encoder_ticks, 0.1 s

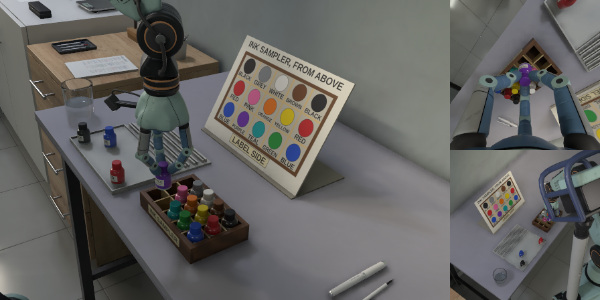R joints -2 30 109 0 33 -42, 453 19 869, 0 1 -100, 71 70 0, 15, tips 0 -15 146, 13 8 146, -13 8 146. Torso joints 274. Base. Camera 479 -731 1343, 10 86 -51, 100 -9 4
2024,2390,3288,2048,2424,1567,15,0,-15,146,13,8,146,-13,8,146,274,0,0,2048

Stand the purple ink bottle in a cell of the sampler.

2029,2397,3282,2043,2421,1567,0,0,-5,142,1,1,140,-1,0,139,274,0,0,2048
